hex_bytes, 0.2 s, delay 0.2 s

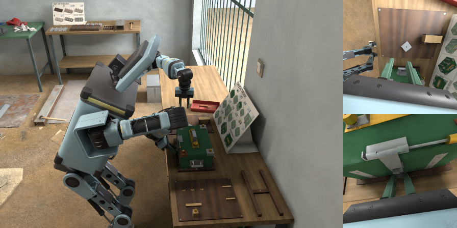R 15 1054 1327, 64 76 8, 11 1 -99, 21. L 79 917 1588, 0 100 1, 99 0 -11, 34. Base. Camera 1089, 0 52 85, 100 0 0

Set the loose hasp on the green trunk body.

800800800800800800FEF800800800800800800B18800800800
